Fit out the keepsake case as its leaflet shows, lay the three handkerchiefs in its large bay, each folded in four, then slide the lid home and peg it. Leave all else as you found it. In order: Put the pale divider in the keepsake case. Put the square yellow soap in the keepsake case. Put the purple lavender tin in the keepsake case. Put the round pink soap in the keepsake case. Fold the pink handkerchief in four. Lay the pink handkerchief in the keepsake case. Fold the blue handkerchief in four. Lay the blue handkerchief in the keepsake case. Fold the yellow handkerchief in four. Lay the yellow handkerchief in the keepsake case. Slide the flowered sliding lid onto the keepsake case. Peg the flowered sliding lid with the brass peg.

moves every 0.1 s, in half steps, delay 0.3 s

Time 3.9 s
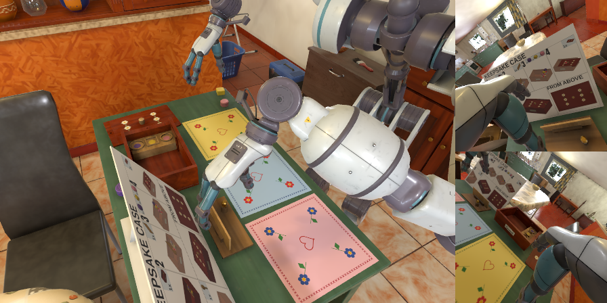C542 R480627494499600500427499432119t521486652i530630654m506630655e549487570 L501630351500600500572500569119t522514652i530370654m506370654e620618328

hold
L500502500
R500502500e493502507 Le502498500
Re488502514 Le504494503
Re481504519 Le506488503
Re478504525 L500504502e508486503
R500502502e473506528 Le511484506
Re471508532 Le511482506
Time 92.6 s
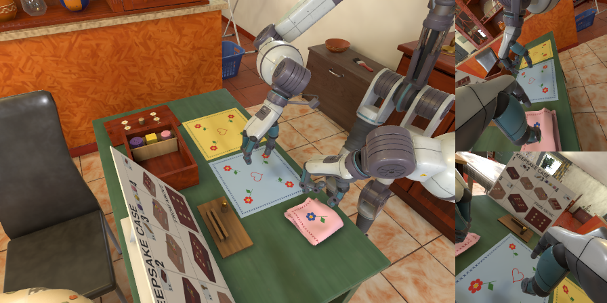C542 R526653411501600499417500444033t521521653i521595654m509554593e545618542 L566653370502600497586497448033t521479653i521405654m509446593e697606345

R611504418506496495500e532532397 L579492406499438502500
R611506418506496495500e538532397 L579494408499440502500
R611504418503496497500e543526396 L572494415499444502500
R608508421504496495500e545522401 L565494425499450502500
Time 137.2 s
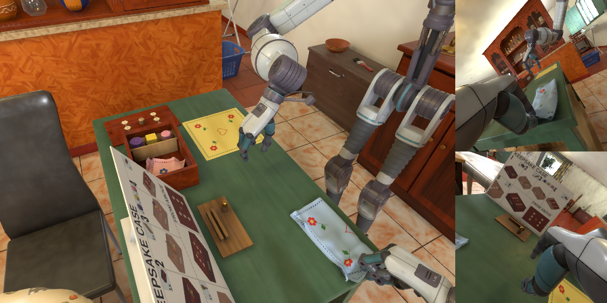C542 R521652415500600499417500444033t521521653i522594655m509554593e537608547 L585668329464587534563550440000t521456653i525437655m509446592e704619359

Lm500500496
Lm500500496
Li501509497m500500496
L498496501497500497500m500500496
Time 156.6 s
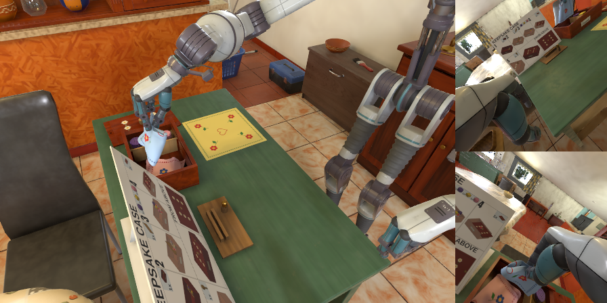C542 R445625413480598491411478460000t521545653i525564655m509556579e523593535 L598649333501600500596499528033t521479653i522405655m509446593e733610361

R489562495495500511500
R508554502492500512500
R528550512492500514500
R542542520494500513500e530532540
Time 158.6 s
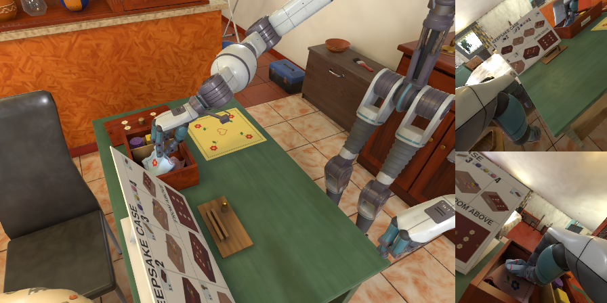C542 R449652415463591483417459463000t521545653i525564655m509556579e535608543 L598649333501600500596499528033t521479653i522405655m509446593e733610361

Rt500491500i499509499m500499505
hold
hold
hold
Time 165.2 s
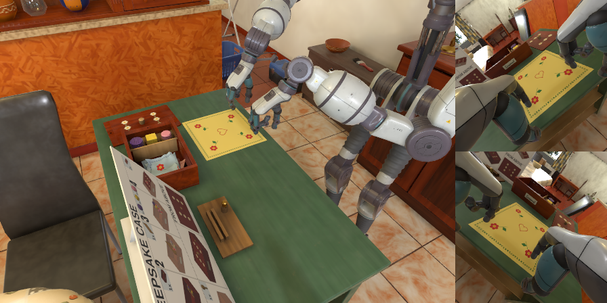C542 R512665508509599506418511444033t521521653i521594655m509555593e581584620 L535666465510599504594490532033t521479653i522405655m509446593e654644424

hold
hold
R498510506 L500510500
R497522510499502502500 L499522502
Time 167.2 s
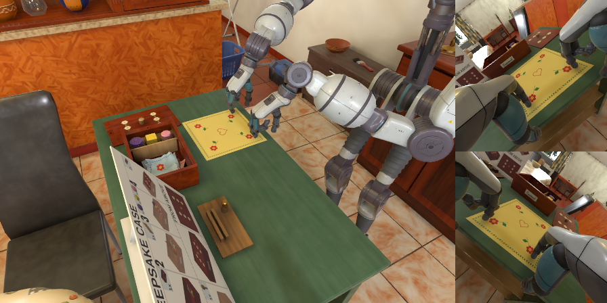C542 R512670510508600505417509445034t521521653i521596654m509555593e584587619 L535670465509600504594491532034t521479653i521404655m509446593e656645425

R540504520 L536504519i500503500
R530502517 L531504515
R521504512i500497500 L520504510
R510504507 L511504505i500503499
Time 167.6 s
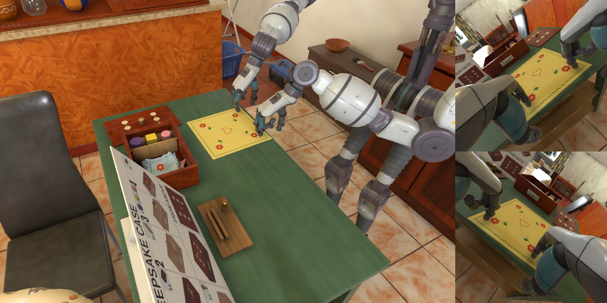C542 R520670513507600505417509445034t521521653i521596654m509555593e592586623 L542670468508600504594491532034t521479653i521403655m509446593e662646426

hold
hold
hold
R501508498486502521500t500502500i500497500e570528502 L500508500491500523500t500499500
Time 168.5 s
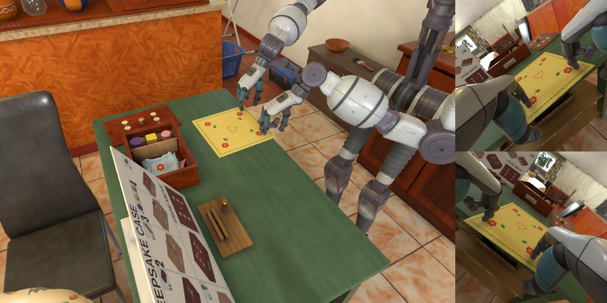C542 R521672514495600496416494445030t521523653i522592655m509555593e606589625 L543672469495600498594506532030t522478653i522408654m509446593e670648424

R498514493475500536500t500504500i500496500 L492516506488502540500t500496500i501506500e537498494
R500514494478502531500t500504500i500496500 L494514507490502535500t500496500i501506500e525498493
R498508493486502521500t500504500i501496500 L493508504493500525500t500496500i501506500
R495502494493500510500t500504500i501496500 L493504502496500513500t499496500i500506500
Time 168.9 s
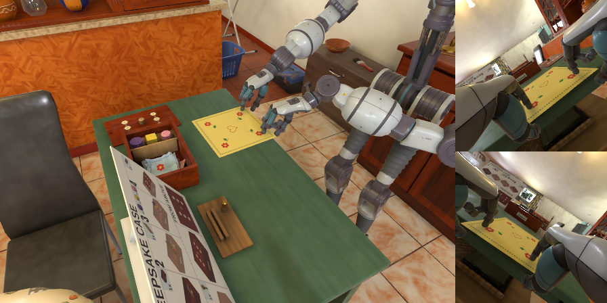C542 R521674512466591477424459450022t522528653i522587655m509555593e636603616 L542674469461591487586542530023t522472653i523413655m509446593e683649422

R495492496496500505500t500504500i501496500 L494494498t499496500i500506500
R498488501499500502500t500504500i500496500 L498488499t500496500i501506500
R502484501t500504500i500496500 L502484499t500495500i501506500
R504482501t500505500i500496500 L504482501t500495500i501506500
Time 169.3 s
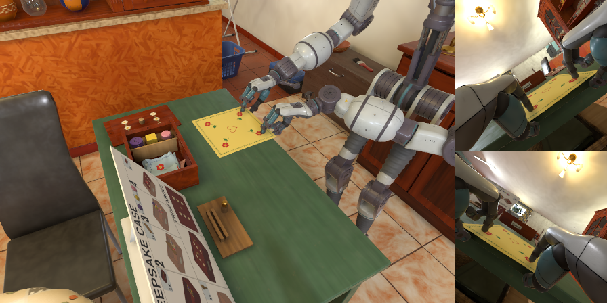C542 R520675510453582468431443455015t522533653i523582655m509555593e650612605 L540675470445582482577557527015t522468653i523420655m509446593e686649421

R500484500501500498500t499505500i500496500 L501484498501500498500t500495500i500506500
R496488499503500497500t499505500i500496500 L496486499501500496500t500495500i500506500
R494490498504500495500t500505500i501496500 L493490496502500494500t500495500i501506500
R494492498504500493500t500505500i500496500 L494490498502500492500t500495500i501506499
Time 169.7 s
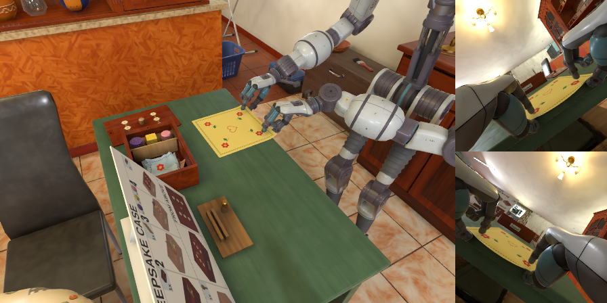C542 R520672510452581468432442455008t522538653i524577655m509555593e650611606 L540672470445582482577558526005t521462653i524428655m509446593e686649421

R494492498505500491500t500505500i500496500 L495492496503500490500t500495500i501506499
R495494496507500492500t500505500i500496500 L494492498503500490500t500499500i500501500
R497496497506500493500t500505500i501495500 L495496496502500492500t500495499i500505499m500500499
R497498497504500495500t500505500i501495500 L496498499502500494500t501490497i502509497m500501496
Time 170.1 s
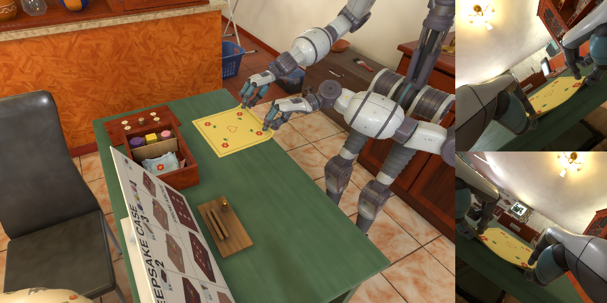C542 R519670510454584469430445454000t521544653i524572655m509555593e646609609 L539670469448584483579555527000t522457653i525435655m509446593e685649421

Rt500505500i501495500 L498500499t501489497i502511497
Rt500507499i501494499 L498498499t501487496i502511496m500500496
Ri501493498 Lm500500496
Rt500507498m500500499 Lm500500496
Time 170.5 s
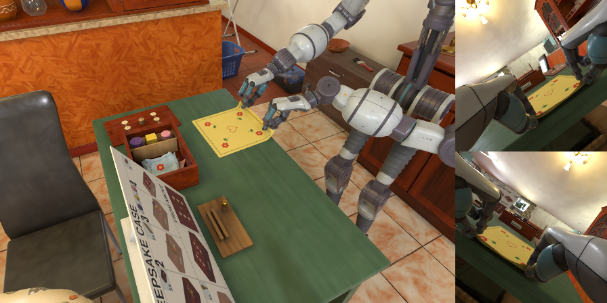C542 R518669510459587472427450452000t521549654i525568655m509555593e641607612 L538669469453587484582550528000t521456654i525437655m509446592e683649421

Rt501511497i501490497m500500496 Lm500500496
Rt501513496i502487496 Lm500500496
Rm500500496 Lm500500496
Rt501514496i502487496m500500496 Lm500500496
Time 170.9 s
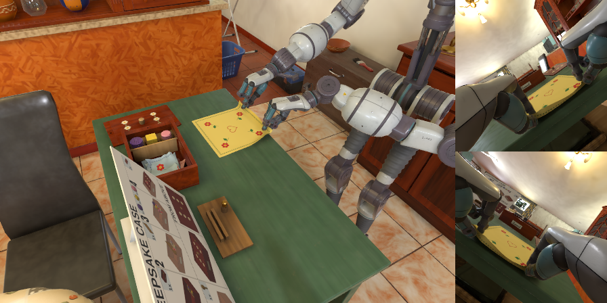C542 R518669510459587472427451452000t521550654i525567656m509555593e640606613 L538668469453587485582549528000t522455653i525436655m509446586e682649422

Rm500500496 Lm500499497
Rm500500496 Lt500488497
Rm500500496 Lm500498499
Rt501515495m500500496 Lm500499499
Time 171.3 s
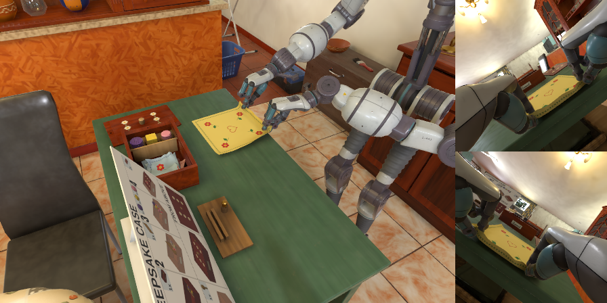C542 R518669510459587472427451452000t521550654i525566656m509555588e640606613 L538669469453587485582549528000t522455653i525436655m509446581e682649422

Rm500500496
hold
Ri502487496m500501498
hold
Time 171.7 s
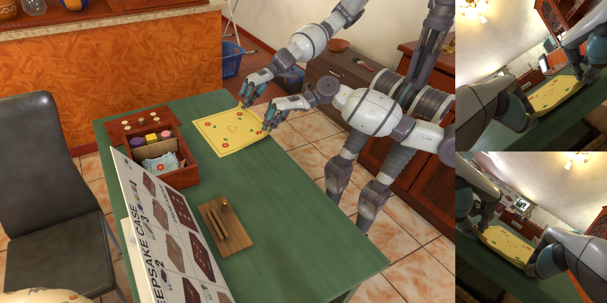C542 R518669510459587472427451452000t521550655i525567656m509555582e640606613 L538669469453587485582549528000t522455654i525435655m509444579e682649422

Rm500501499
hold
hold
hold
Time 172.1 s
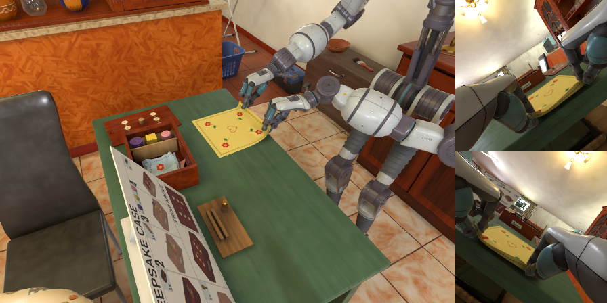C542 R518669510459587472427451452000t521550654i525567656m509556579e640606613 L538669469453587485582549528000t522455654i525435655m509444579e682649422

hold
hold
hold
hold
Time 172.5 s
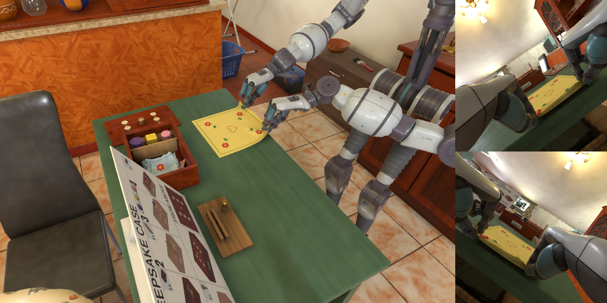C542 R518669510459587472427451452000t521550654i525567656m509556579e640606613 L538669469453587485582549528000t522455654i525435655m509444579e682649422

hold
hold
hold
hold
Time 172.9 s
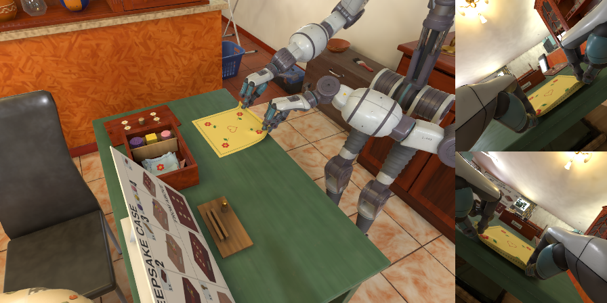C542 R518669510459587472427451452000t521550654i525567656m509556579e640606613 L538669469453587485582549528000t522455654i525435655m509444579e682649422

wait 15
R494488498502500499500 L495490496501500498500
R485474494503500497500 L487474494501500496500e477498491
R471446485504500495500 L471448485502500494500e457494490
R461426478507500492500 L458426480503500490500e440492491
R450404473509500490500 L447406474505500489500e422490496
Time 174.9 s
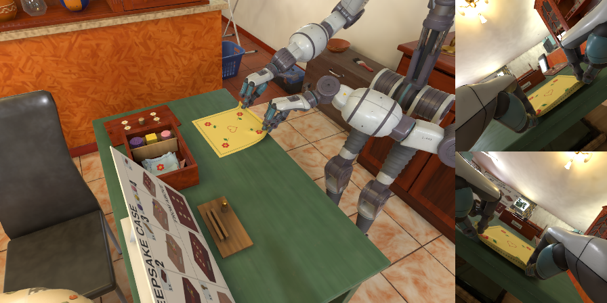C542 R518668510459587473427451452000t521550654i525567656m509556579e640606613 L538668469453587485583549528000t522455654i525435655m509444579e682649422

R444396471509500490500 L441396473506500487500e409486499
R440392470509500490500 L438394470504500487500e400482500
R439392468509500492500 L434390468503500490500e396474499
R437400467506500493500 L437402467502500492500e402472499
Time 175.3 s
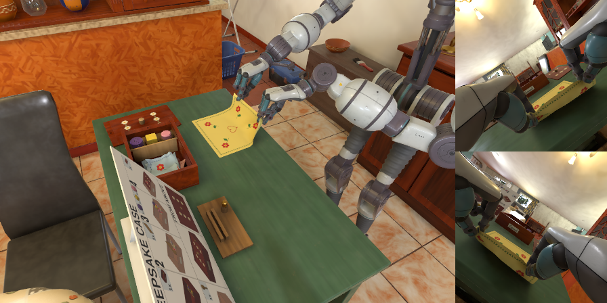C542 R509652505464591477424457450000t521550654i525567656m509556579e616598621 L529652465459590487585543529000t522455654i525435655m509444579e666647420

R437408467 L437406467e404466485
R437414467 L437414467e401454455
R435414467 L435414467e399444438
R438418461 L439420459e407436425
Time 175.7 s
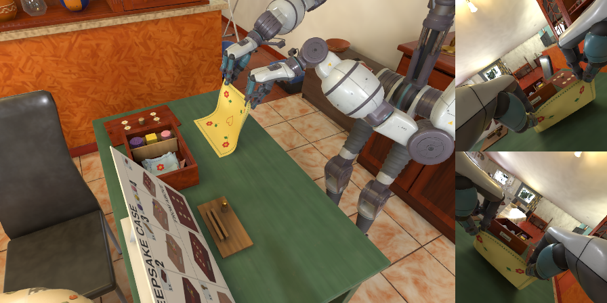C542 R497631499469593481422464449000t521550654i525567656m509556579e590586622 L517632458465593489588537530000t522455654i525435655m509444579e646641419

R452430449 L455430445e436448434
R469438435e404458466 L470438431e464462444
R491454429e411460464 L492454427e493480452
R512472429e428478460 L513472427499500502500e518492451
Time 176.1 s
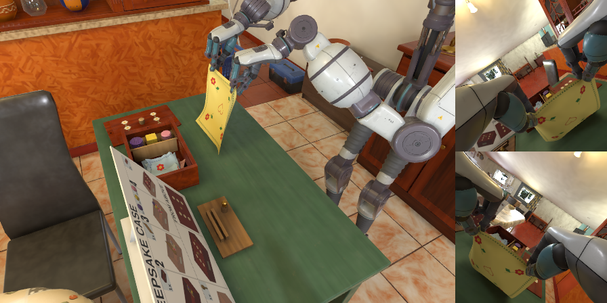C542 R486616493469593481422464449000t521550654i525567656m509556579e575579620 L506617452465593489588537530000t522455654i525435655m509444579e632632409

R529490429e446508457 L527490427e537502450
R536494427499500502500e459546447 L534496425e546504449
R540496420e470578431 L538496417e552502444
R544500411e475598414 L544502411e561502441
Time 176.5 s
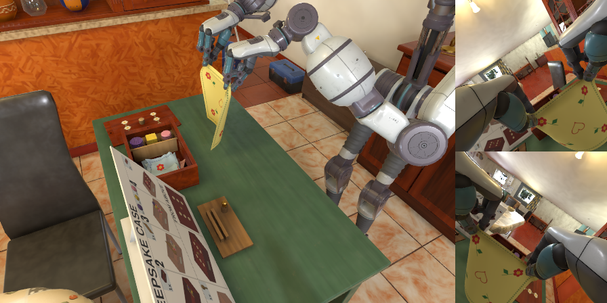C542 R483607479469593481422464449000t521550654i525567656m509556579e557571613 L503607438465593489588537530000t522455654i525435655m509444579e628627398

R550500400e474606395 L549500402e568500436
R557500389e475610376 L555500389e578506447
R561500382e476606360 L560500380
R562498378e480596353 L562502378
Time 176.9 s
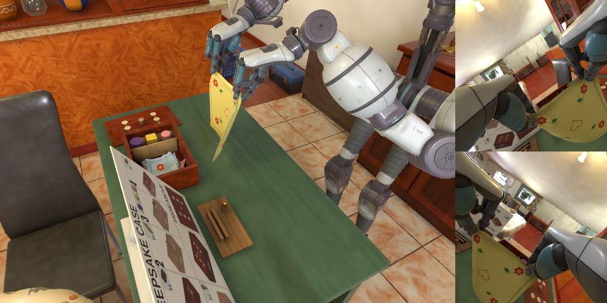C542 R490606463469593481422463449000t521550654i525567656m509556579e551585600 L510607422464593488588538530000t522455654i525435655m509444579e638627387

R562500378e486582348 L562500378
R562500378e492570348 L560500378
R562502378e498558349 L562502378
R562500378e502548351 L562500378
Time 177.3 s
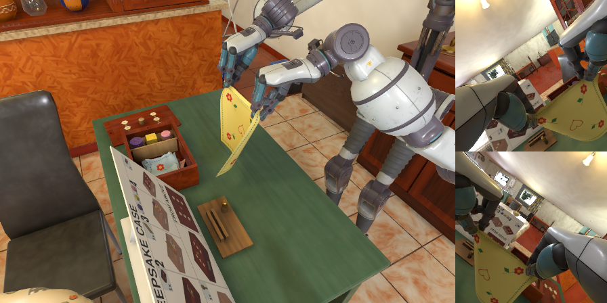C542 R502606440469593481422463449000t521550654i525567656m509556579e546606573 L522607399464593488588538530000t522455654i525435655m509444579e655627375

R562498378e507538352 L562500380
R562502378e513530356 L562502380
R560500378499502502500e517522361 L560500378
R560500380e522514365 L560500378
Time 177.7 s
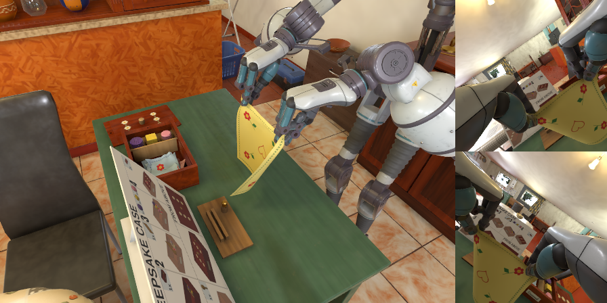C542 R515606415469593481422463449000t521550654i525567656m509556579e545618543 L535606375464593488588538530000t522455654i525435655m509444579e674622362

R564504381e526510372 L562502378
R566508386e532506382 L565504383
R571524412500498500500e537510415 L569520405
R573550455e544522465 L574544446e595476502
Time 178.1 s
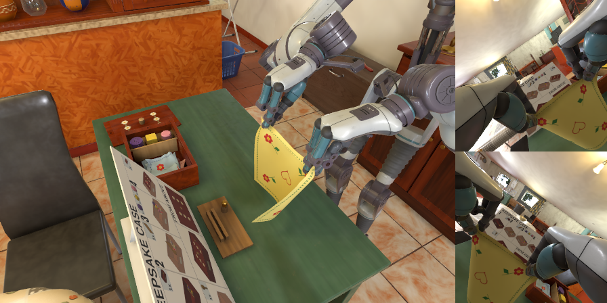C542 R527606391468593481422463449000t521550654i525567656m509556579e548623514 L547607351464593488588537530000t522455654i525435655m509444579e694613351

R573572498501500498500e545536509 L574570490501500498500
R568578524501500498500e544538536 L569576520501500498500
R563576533e541534545 L564574529501500498500
R563582533501500498500e540534549 L561580532501500496500
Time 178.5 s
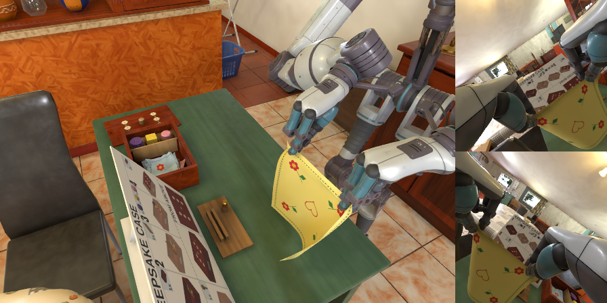C542 R541611372469593482422464449000t521550654i525567656m509556579e556625496 L561611332464593489588537530000t522455654i525435655m509444579e713604347

R563582533501500496500e541532547 L562582530
R564576531503500497500e540528543 L562576530501500496500
R563566533503500497500e541524539 L564568531
R565564533503500497500e539524536 L563566533501500496500
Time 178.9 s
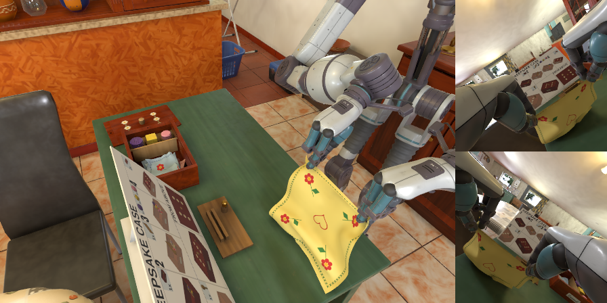C542 R555626378470593482422464449000t521550654i525567656m509556579e564632504 L574626337466593489588536530000t522454654i525435655m509444579e729604353

R565560533503500497500e540522534 L563562533502500494500
R564556531503500497500e539520532 L562556530502500494500
R564550531504500495500e537516530 L562554530502500494500
R563552533e537516530 L564554531
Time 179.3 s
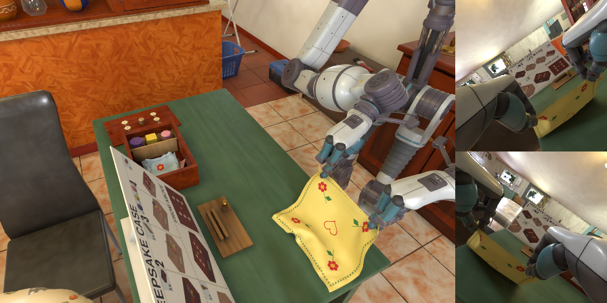C542 R568641384472594483421467448000t521550654i525567656m509556579e572638513 L587641343467594490589534530000t522454654i525435655m509444579e743604361

R565550533503500497500e537516530 L562550530501500496500
R565550533504500495500e539516530 L562550530502500494500
R563548533504500495500e538512528 L561550532502500494500
R562548530504500495500e538510528 L560550530502500494500
